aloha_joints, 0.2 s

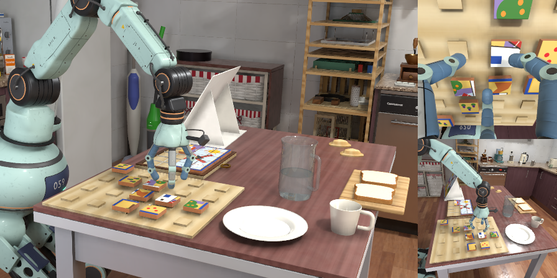R joints 23 28 91 6 51 103, 470 -207 71, -1 1 -100, -63 -78 0, 66, tips 0 -42 147, 35 21 147, -35 21 147. Torso joints 176. Base. Camera 852 -1445 527, -22 94 -26, 97 23 4
[0.405, 0.487, 1.597, 0.099, 0.899, 1.793, 0.47, 0.000, -0.042, 0.147, 0.035, 0.021, 0.147, -0.035, 0.021, 0.147, 0.176, 0.000, 0.000, 0.000]

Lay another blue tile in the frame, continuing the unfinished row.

[0.442, 0.538, 1.549, 0.099, 0.891, 1.756, 0.47, 0.000, -0.042, 0.147, 0.036, 0.021, 0.147, -0.035, 0.021, 0.147, 0.176, 0.000, 0.000, 0.000]
